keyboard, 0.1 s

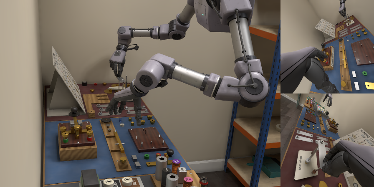R -92 589 1923, 0 100 -2, -33 -2 -94, 8, tips 15 34 125, 21 57 125, 5 56 125, -12 43 56, -28 40 50. L -19 510 1151, -4 100 4, 67 5 -74, 96, tips 15 12 123, 26 -105 124, 5 -106 125, -16 -106 122, -40 -102 103. Base. Camera 721, 2 34 94, 100 -5 0

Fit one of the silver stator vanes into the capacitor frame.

R> r1 e1 x8 thumb 0 0 1
